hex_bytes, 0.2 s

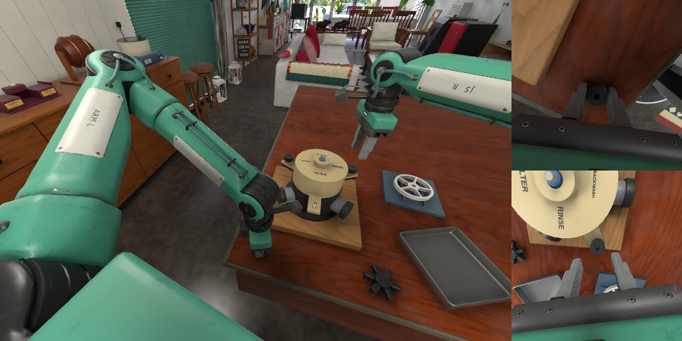R 290 328 456, -1 100 0, 3 0 100, 42. L 7 519 269, 1 100 0, 9 0 -100, 29. Base. Camera 557, 0 67 75, 100 0 0

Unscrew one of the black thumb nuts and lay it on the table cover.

8008008008008008009E28037FD8028067FE7F29EE800800800
